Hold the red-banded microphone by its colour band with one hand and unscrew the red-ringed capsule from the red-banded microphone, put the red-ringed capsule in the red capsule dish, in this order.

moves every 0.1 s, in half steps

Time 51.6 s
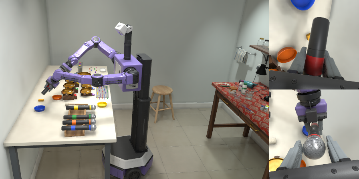C524 R345700756457548424419441508059e410644865 L326722735443575533422438506038e438679694

R500500500436572389500
R500500500436572389500
R500498500438572388500
R501498502437572386500
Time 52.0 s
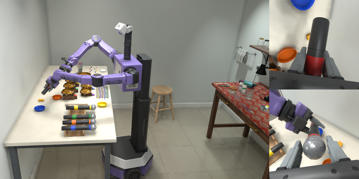C524 R344701756457548424412496547059e411640862 L326722735443575533422438506038e438679694

R501498502435572387500
R501500502436572389500
R500500500436572389500
R500498500436570389500
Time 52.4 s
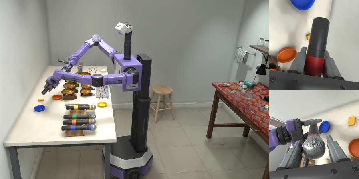C524 R344701756457548424460565564059e412639861 L326722735443575533422438506038e438679694

R500498500436570389500
R500500500436570389500
R500500500438572388500
R502500499438572388500
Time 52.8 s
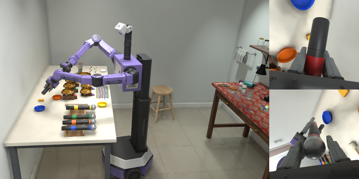C524 R344701756457548424529588539059e412639860 L326722735443575533422438506038e438679694

R502498499438572388500
R503498501436570389500
R503498501436570389500
R501500502435570387500
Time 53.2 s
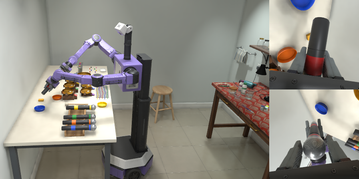C524 R344700756457548424581558491059e412638860 L326722735443575533422438506038e438679694

R500500500435572387500
R500500500438568392500
R502498499455550422500
R503498501474530453500
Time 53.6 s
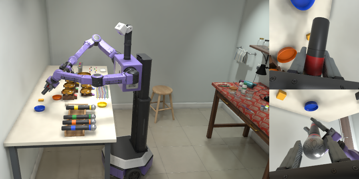C524 R344700756457548424587499450059e412638860 L326722735443575533422438506038e438679694

hold
hold
hold
hold
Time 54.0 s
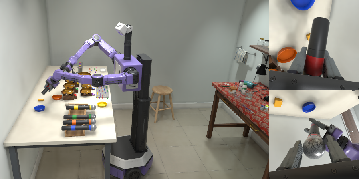C524 R344700756456548424583488445059e412638860 L326722735443575533422438506038e438679694

R500500500510486519460
R500500500523474542460
R500500500539456570460
R500500500551444588490
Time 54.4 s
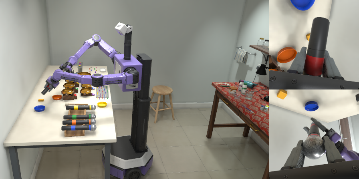C524 R344700756457548424590514458047e412638860 L326722735443575533422438506038e438679694

R502498499559434603490 L503498501502500499500
R503498501563430609490
R503500501564430611500
R503500501564428611500
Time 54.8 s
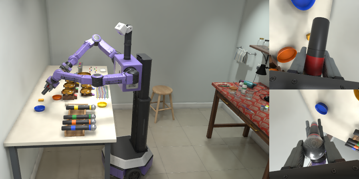C524 R344700756456548424571570503047e412638860 L326722735443575533422438506038e438679694

R502500499564428611500
R502500499564428611500
R503500501564428611500e491524516
R503500501564428611500e488536525 L501496502
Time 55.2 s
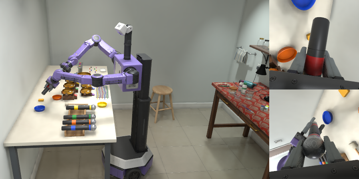C524 R344700756456548424512587548047e412640861 L326722735443575533422438505038e438679694

R503500501564428611500
R503500501564430611500
R501500502565430613500
R502500499565430613500e495518511
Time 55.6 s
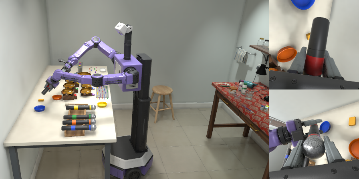C524 R344700756457548424445553564047e410645865 L326722735443575533422438506038e438679694

R502500499565430613500
R502500499565430613500
R500500500565428613500e498508504
R500500500565428613500
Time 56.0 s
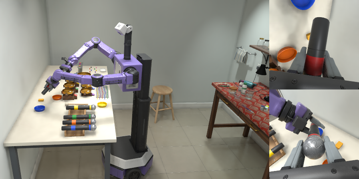C524 R344700756457548424411488543047e410646866 L326722735443575533422438506038e438679694

R500500500565428613500
R500500500565428613500
R502500499565428613500
R502500499565428613500
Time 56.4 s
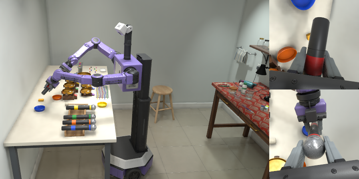C524 R344700756457548424429430496047e409647867 L326722735443575533422438506038e438679694

R502500499565428613500
R503500501565428613500
R503500501565428613500
R504500499565428613500
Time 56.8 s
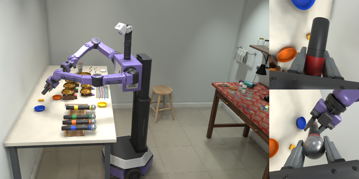C524 R344700757456548424489413452047e409648867 L326722735443575533422438506038e438679694

R503500498565428613500
R503502498565428613500
R503502498565430613500
R502502499565430613500
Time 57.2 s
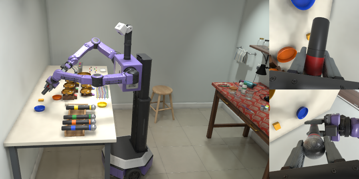C524 R344700756456547423556447436047e409648867 L326722735443575533422438506038e438679694

R503500501565430613500e501496497
R502500499563432607500 L503496501500500500500
R502500499547450579500
R500500500528470546500
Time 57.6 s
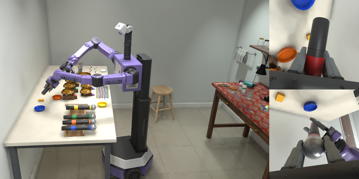C524 R345700756457548424588504452047e409647867 L326722735443575533422438506038e439679694

hold
hold
hold
hold
hold
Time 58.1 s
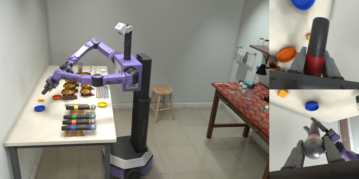C524 R344700756457548424589510456047e409647867 L326722735443575533422438506038e438679694

R502500499490512481512
R502500499478526459500
R502500499462544432500
R500500500450556411500
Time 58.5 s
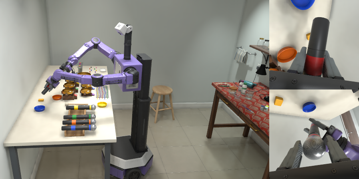C524 R344700756457548424581485444059e409647867 L326722735443575533422438507038e439679694

R502498499443564399500
R501498502438568392500
R503498501437570391500
R503500501436572389500
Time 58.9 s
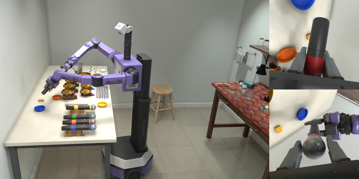C524 R344700756457548424534430437059e409647867 L326722735443575533422438506038e439679694

R502500499437572386500
R500500500437572386500
R500500500435572387500
R501500502436572389500
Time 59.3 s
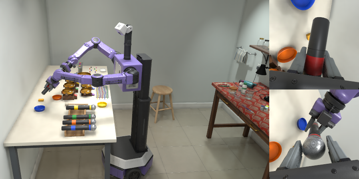C524 R344700756457548424464413465059e409647866 L326722735443575533422438506038e439679694

R503498501436572389500
R502498499436570389500
R500498500435572387500
R500498500435572387500
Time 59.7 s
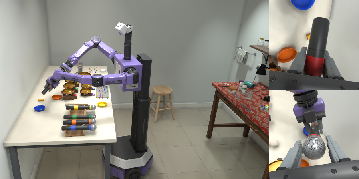C524 R344700756457548424416447514059e410645865 L326722735443575533422438506038e439679694

R500498500436572389500
R503500501438570388500 L502498499
R502498499436570389500
R501500502436572389500
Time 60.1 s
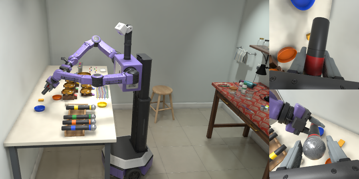C524 R345700756457548424417512554059e411642863 L326722735443575533422438506038e439679694

R500500500436572389500
R500498500438572388500
R500498500438572388500
R501498502438570388500
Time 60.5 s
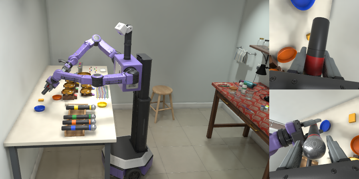C524 R344700756457549424467570564059e412639861 L326722735443575533422438506038e439679694

R501500502436570389500
R501498502436570389500
R500500500436572389500
R502498499438572388500
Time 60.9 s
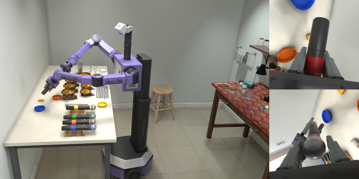C524 R344700756457548424536587535059e412639861 L326722735443575533422438506038e439679694

R502500499438572388500
R502498499436570389500
R501500502436570389500
R501500502436570389500
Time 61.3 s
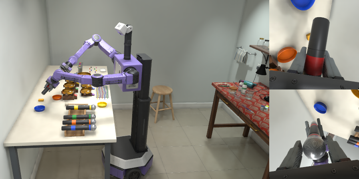C524 R344700756457548424584553486059e412638860 L326722735443575533422438506038e439679694

R501500502438570388500
R502500499439568394500
R502498499455550422500
hold
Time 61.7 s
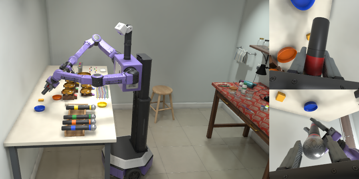C524 R344700756457548424586497449059e412638860 L326722735443575533422438506038e439679694

R500498500490512481500
hold
hold
hold
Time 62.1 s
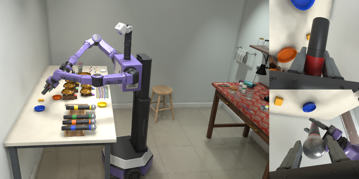C524 R344700756457548424584491447059e412638860 L326722735443575533422438506038e439679694

R503500501510488519460
R503500501522474541460
R501500502538456568460
R503498501551444588490
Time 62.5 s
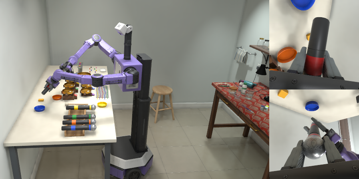C524 R344700756457548424590517459047e412638860 L326722735443575532422438506038e439679694

R503498501559434603490
R504498502562430608490
R504498502563428609500
R504498502564428611500
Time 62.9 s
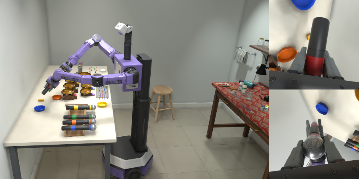C524 R344700756456548424570571504047e412638861 L326722735443575533422438506038e438679694

R505498504564428611500e497516517
R505498504566428610500
R505498504566430610500
R505498504566430610500
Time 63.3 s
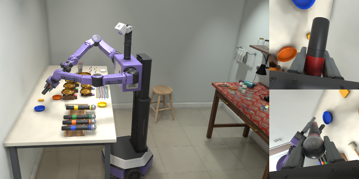C524 R345700757456547424509587549047e412640862 L326722736443575533422438505038e438679694

R502500503566430610500
R502500503566430610500
R502500503566430610500
R501498504564430611500
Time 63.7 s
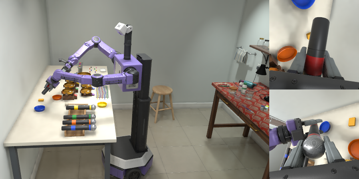C524 R345700757457548424444552564047e410644865 L326722736443575534422438506038e438679694

R502498503564430611500
R502498503564430611500
R502496503565430613500
R502496503564430611500
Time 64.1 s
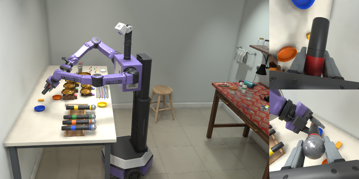C524 R345700757457548424410487542047e410647867 L326721736443575534422438506038e439679694

R502496503564430611500
R501498502564430611500
R503498501564430611500
R504498502564428611500
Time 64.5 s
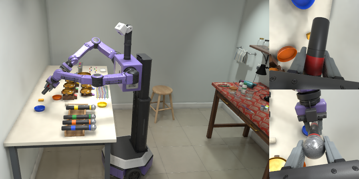C524 R345700757456548424429429496047e410647867 L326721736443575533422438506038e439679694

R504498502564428611500
R504498502564428611500
R504498502564428611500
R506498501564430611500
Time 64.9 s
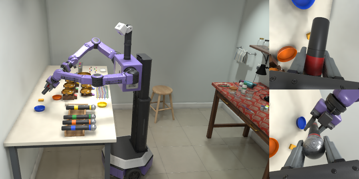C524 R344700757457548424490413452047e410648868 L326722736443575533422438506038e439679694

R506498501564430611500
R506498501564430611500
R506498501567430612500
R504498502567430612500
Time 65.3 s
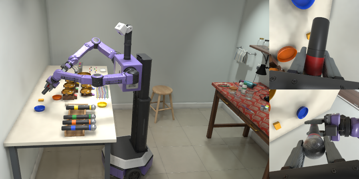C524 R345700757456547424556448436047e410648868 L326722736443575533422438506038e439679694

R504498502567430612500
R504500502562432605500
R504500502546450577500
R502500503527470544500
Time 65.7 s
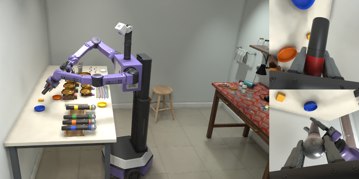C524 R345700757456548424588504452047e410647867 L326722736443575533422438506038e439679694

hold
hold
R504498502
hold
hold
